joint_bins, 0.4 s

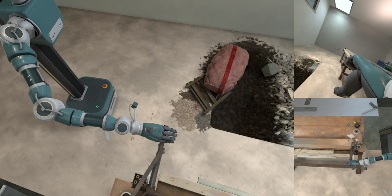R joints 53 48 -61 57 -165 4 -110, 771 -368 765, 61 18 -77, 79 -17 59, 72, tips 15 4 124, 21 90 125, 4 90 125, -12 91 122, -28 96 107. Torso joints 568. Camera 754 -577 1529, -14 43 -89, 98 19 -6

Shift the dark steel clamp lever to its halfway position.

110 103 159 100 129 122 69 191 128 128 128 128 128 128 128 128 128 128 128 128 128 126 129 128
